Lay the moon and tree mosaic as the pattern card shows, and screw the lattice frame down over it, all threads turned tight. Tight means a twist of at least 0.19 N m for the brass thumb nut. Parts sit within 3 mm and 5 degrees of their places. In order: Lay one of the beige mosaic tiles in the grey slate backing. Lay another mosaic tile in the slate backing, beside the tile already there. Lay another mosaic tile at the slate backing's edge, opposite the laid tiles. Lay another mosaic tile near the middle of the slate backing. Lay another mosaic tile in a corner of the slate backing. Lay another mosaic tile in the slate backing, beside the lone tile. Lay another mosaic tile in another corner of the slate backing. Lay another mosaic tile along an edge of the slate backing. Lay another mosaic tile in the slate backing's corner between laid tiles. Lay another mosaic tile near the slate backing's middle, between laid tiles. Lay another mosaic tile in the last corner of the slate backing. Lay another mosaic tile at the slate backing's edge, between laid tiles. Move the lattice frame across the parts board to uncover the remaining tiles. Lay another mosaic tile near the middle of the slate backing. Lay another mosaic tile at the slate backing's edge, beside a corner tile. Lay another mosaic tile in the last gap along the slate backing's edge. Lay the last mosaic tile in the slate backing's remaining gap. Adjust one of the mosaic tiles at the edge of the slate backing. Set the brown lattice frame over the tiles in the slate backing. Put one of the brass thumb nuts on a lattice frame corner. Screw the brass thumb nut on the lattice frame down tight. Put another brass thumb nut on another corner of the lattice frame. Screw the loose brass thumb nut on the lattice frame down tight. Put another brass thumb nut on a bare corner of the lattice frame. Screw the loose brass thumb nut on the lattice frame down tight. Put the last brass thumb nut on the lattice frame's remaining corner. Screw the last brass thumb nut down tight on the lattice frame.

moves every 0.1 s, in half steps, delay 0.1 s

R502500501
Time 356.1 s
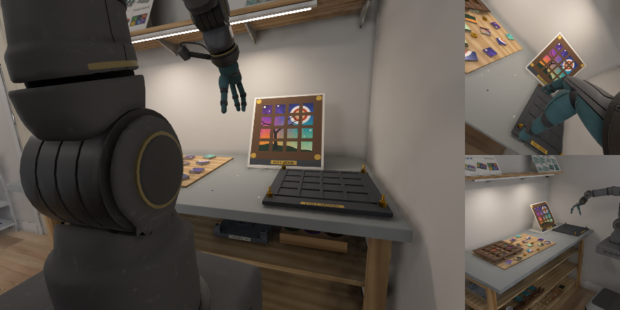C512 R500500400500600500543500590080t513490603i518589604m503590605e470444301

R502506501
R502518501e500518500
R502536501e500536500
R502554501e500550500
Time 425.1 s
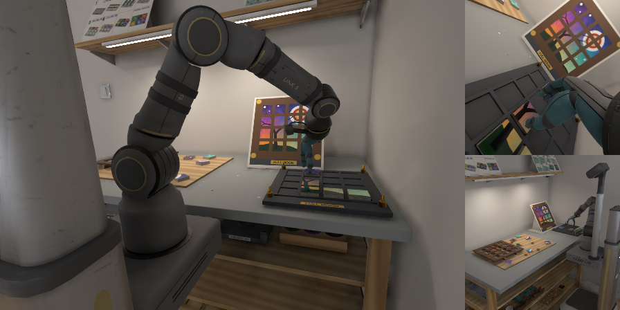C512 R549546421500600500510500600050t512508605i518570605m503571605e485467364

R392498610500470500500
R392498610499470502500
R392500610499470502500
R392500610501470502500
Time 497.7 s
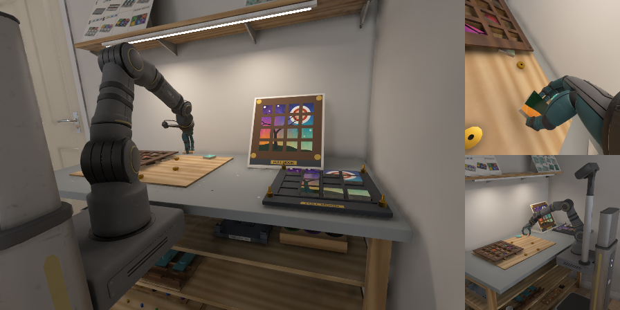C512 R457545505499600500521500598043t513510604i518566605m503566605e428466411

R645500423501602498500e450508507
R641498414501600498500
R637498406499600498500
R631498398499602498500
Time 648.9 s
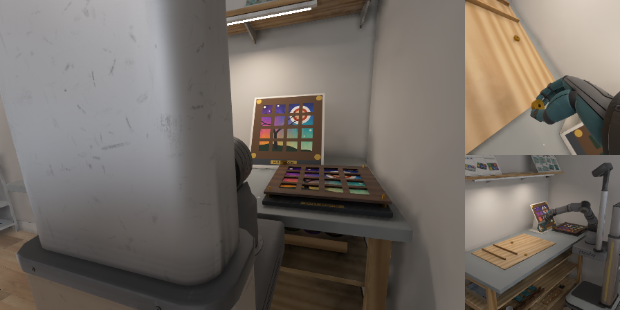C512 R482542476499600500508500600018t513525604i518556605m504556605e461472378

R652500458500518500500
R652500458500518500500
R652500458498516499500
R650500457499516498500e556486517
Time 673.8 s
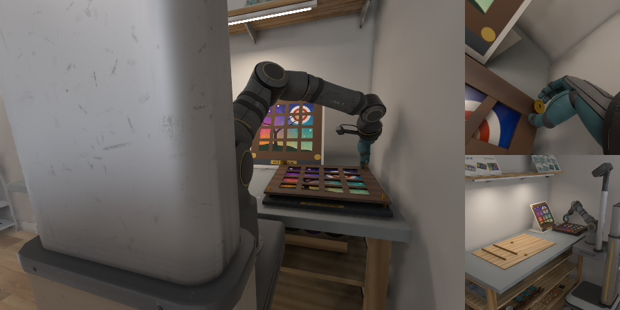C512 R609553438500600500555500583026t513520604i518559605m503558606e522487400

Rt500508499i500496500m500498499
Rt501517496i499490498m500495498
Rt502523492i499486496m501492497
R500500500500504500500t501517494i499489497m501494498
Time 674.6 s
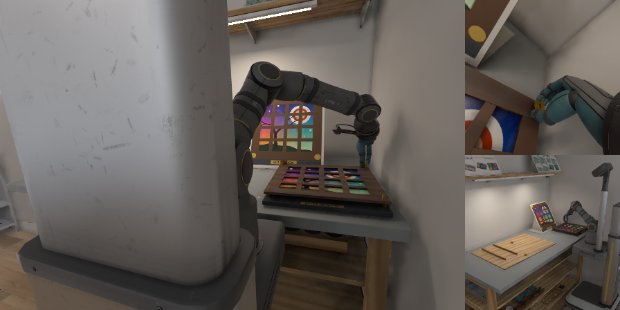C512 R609553438500600500572500570018t512525604i517555605m503555605e518486403

R502500501500546500500t503519494i500489497
Rt504522492i500487496
Rt505524490i499486495m500492497
Rt506526489i499485494
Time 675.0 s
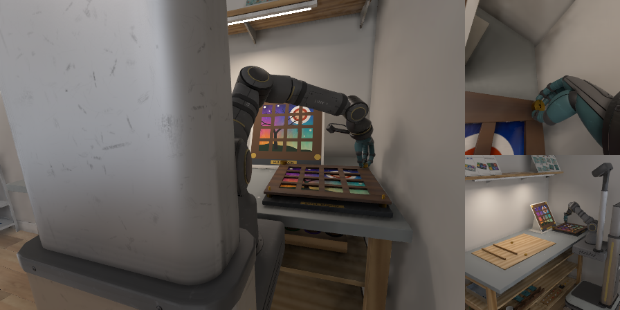C512 R609553438500600500584500554017t510525604i518554605m503555605e514488406

Rt506525490i498486495
R502500501500506500500t507524490
R502500499500540500500t507523491e473532532
R502500499500574500500i499487495
R502498501499568498500t506522492m501494498
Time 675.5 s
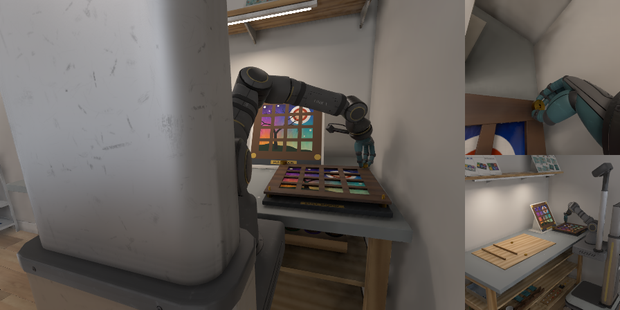C512 R609553438499600500593500537017t512525604i517555605m503555605e511492410

R502498501499540498500i500487496
Rt507521492
hold
hold
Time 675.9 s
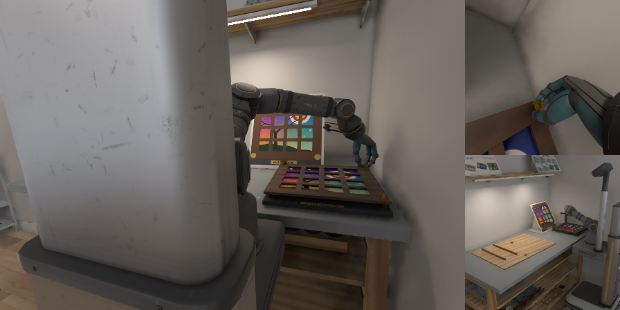C512 R609553439501600500598499520017t510525604i519554605m504555605e508496413

R502500499502540501500t508520492i498489496
R504500499502576501500t508520493
R504500499500574500500
R503500497i498490497
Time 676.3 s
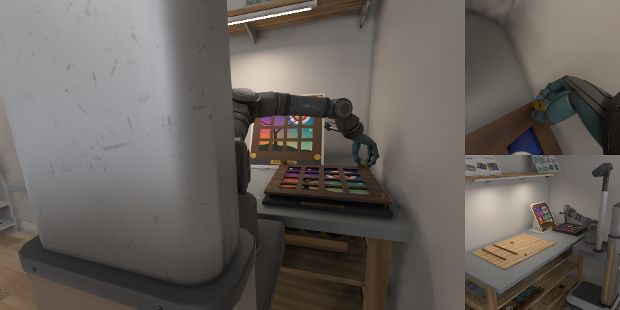C512 R609553439500600501600500494016t514525604i518553604m504556605e507505417

hold
Rt505520493m500492497
hold
Rt504515495i499494498m500494498
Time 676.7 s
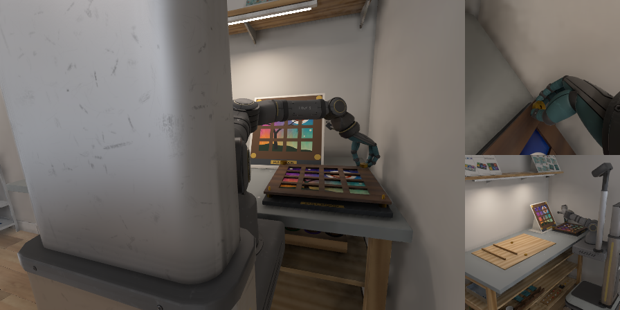C512 R609553439501600500599499484016t514526604i518553604m504556605e508506417

R502500492500496500500t501505498i500498499m500498499
R500500492499492502500t500499500i500501500m500501500
R500500494499480502500t500499500i500501500m500501500
R499500496499466502500t500499500i500502500m500502500e496474491
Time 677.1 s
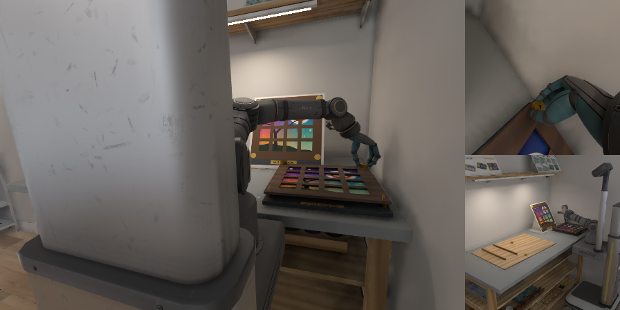C512 R609553439500600500599500489020t514523604i518554605m504557605e507505417

R499500496499434502500t500499500i500502500m500503500
R499500498500410500500t499494500i500506500m500506500
R501498498500424500500t499492500i499508500
R500498500501456498500t498493500
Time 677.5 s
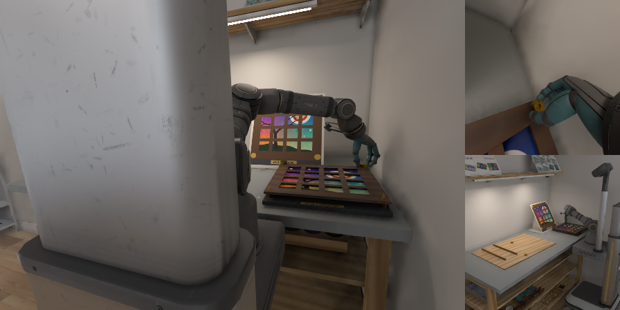C512 R609553438500600500594500534033t513517604i518562605m503562605e510493411

Rt499497500i500503500
hold
hold
Rt500503500i500498500m500497500
Rt500509500i500493500m500492500
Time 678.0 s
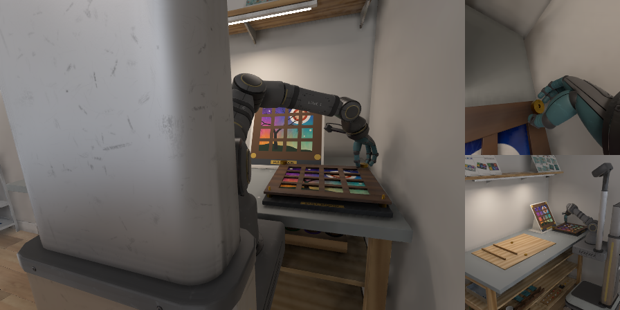C512 R609553438501600500593499537035t513516604i518563605m503562605e511491409

Ri500491500m500492500
Rt500507499i499496500m500498499
Rt500499500i500500501m500498500
Rt500502500i500498500
Rt501514496i500490497m500494498
Rt502524492i499484495m500491497
R500500500500508500500t502518494i499488496m500493497
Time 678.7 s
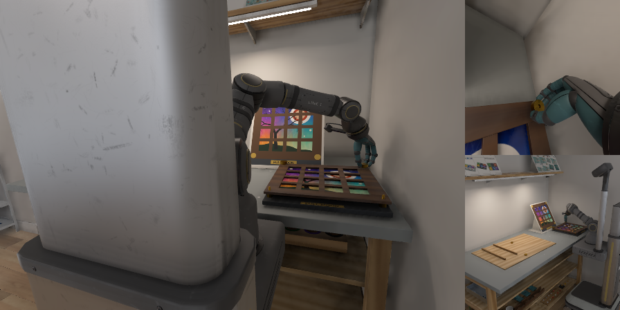C512 R609553438500600500593500537018t513524604i518555605m503555605e511491409

R500500500500542500500t502519494i499487496m500493498e480540530
R500498500500574500500
R500498500500568500500t503521492i499486495
Rt506523491i499485495m501491497
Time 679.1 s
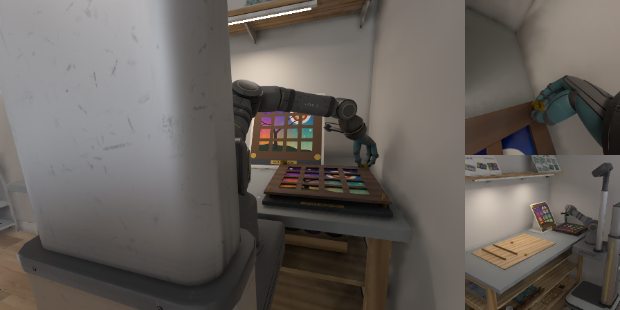C512 R609553439500600500599500511017t509525604i518554605m503554605e507500415

Rt509525490i499485494m501490496
Rt510523491i499486495
R501498498500502500500t510522492i499487495m500491496
Rt510521493i499488496
Rt511520493i498489496m500492497
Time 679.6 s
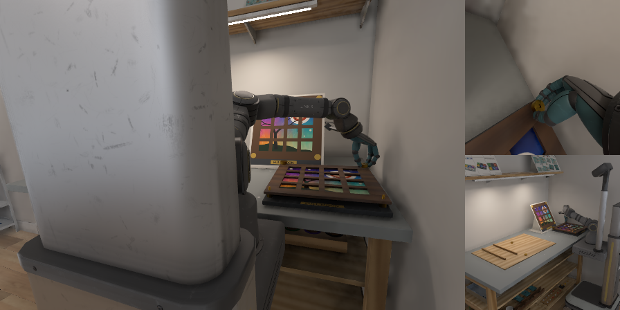C512 R609553439500600500600500501017t508525604i519554605m503555605e507501416

R501498498500506500500t511518494i498490497
R501498498500528500500
R501500498500550500500t511518494i499490497m501493497
R502500499500546500500
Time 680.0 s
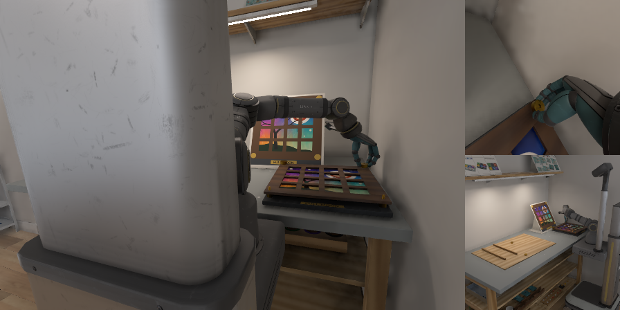C512 R609553439500600500599500488018t509524604i518554605m503555605e507504417

R501500498500528500500t511517494
Rt505517494m500491497
Rt504518493i499490496
Rt504520493i499489496m500490496
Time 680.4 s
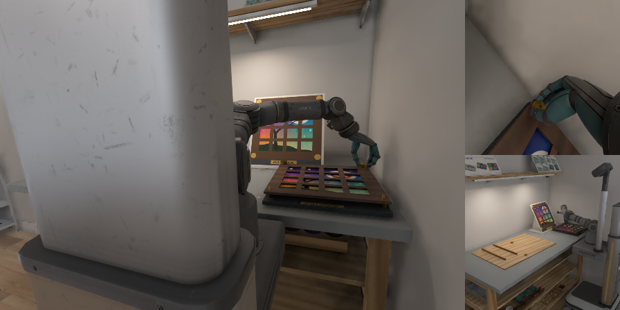C512 R609553439501600500597499476017t514525604i519554605m504556605e508507417

Rt503515495i499491497m500492497
Rt501505499i499497499m500497499
Rt500499500i500501500m500501500
Rt500499500i500502500m500501500
Rt501498500i500502500m500502500
Rt500498500i500502500m500502500
Rt500495500i499505500m500505500
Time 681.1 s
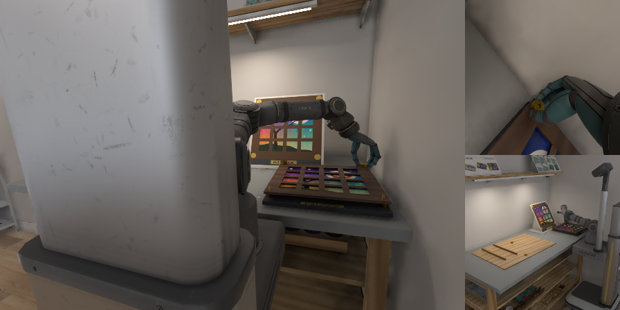C512 R609553438500600500597500476023t515522604i519557605m504559606e508507417

Rt499495500i499506500m500504500
Rt499496500
Rt499497500i499502500
R502498501
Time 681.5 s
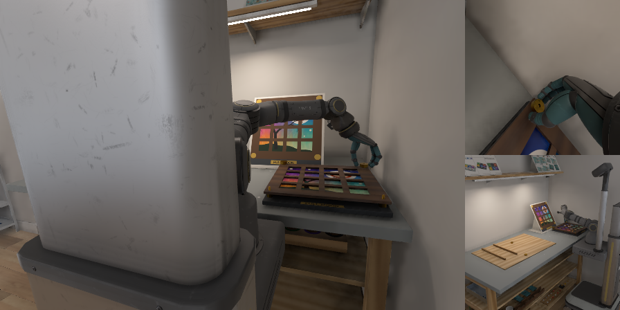C512 R609553438500600500597500476032t514517604i518562605m504562606e508507417

Rt499499500
hold
hold
R497500503500464500500e488478497
R497500505500430500500
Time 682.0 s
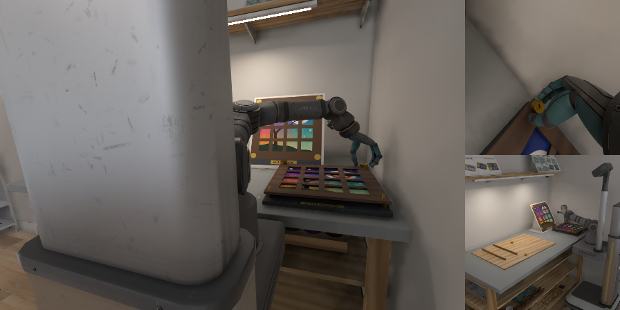C512 R609553438500600500597500477033t513517604i517562605m504562606e508506417

R495498503500404500500
R496500499500398500500
R499500498500396500500e546414436
R500498500501402498500
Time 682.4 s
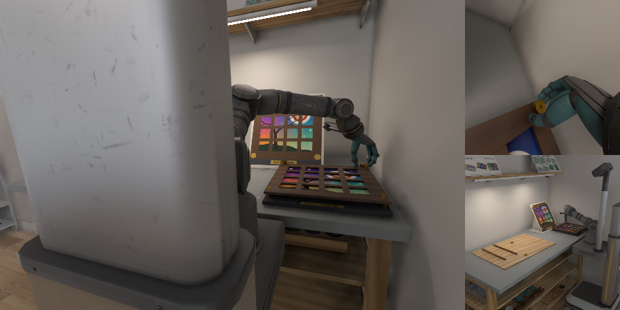C512 R608553439499600500592501539033t513517604i517562605m504562606e511491409

R502496501501430498500
hold
hold
hold
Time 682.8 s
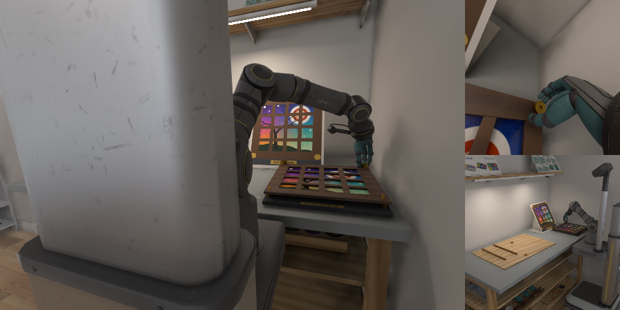C512 R609553439501600500576500565033t513517604i517562605m504562606e516486404

hold
Rt500505501i500496501m500494500
Rt500510501i500490501m500488500
Rt500511500i500488500
Rt500508498i500494498m500497499
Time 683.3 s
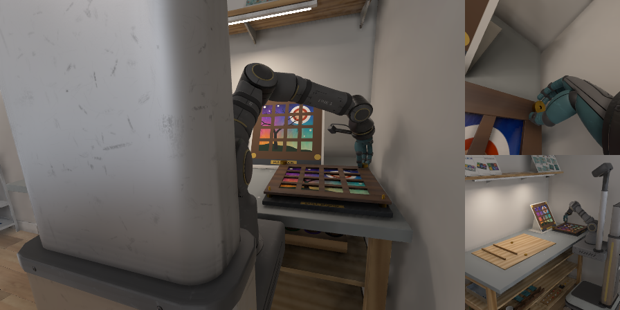C512 R609553439500600500576500565021t513522605i517556606m504555606e516487404

R500500500t501516494i500492496m500495496
Rt501518493i500492496m500494496
R502498501500506500500t501518494i500491497m500493497
R502496501500516500500t501518494i499490497m500491497
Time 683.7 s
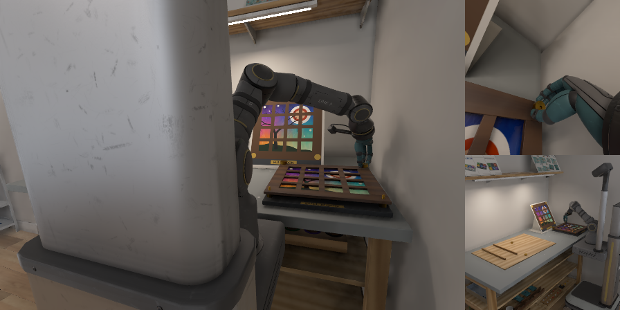C512 R609553439500600500576500565016t513525604i518553604m503555605e516487404

R502496501500526500500
R502496501500530500500t501519493
R502498499500532500500t502520493m501491497
R502498499500534500500t504523491i500489496m501490496
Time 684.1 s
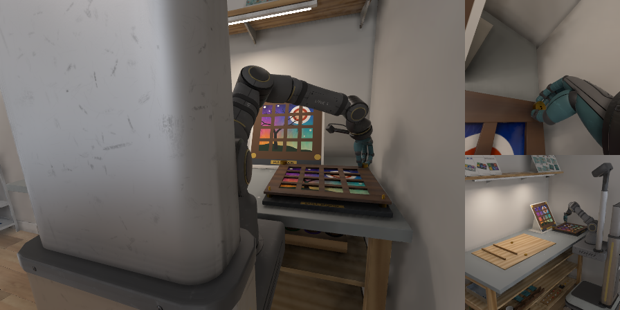C512 R609553439500600500585500553016t511525604i517552604m503555605e513488407

R502496499501528498500t505526489i500487495m501489495
Rt506527488m500488495
hold
R503498497500502500500m500487495
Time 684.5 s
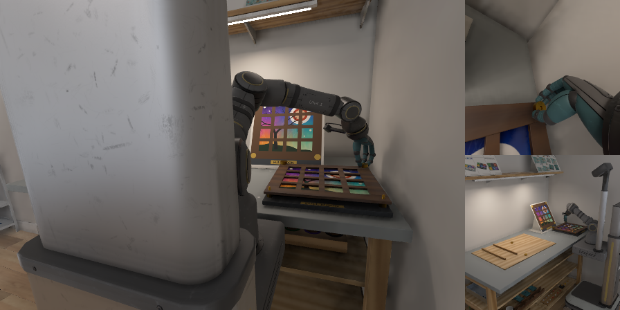C512 R609553439500600500591499541015t510525604i518551604m503556605e511490409

hold
Rt508527488
R503498497500510500500
R503498497500524500500
R505498497500530500500
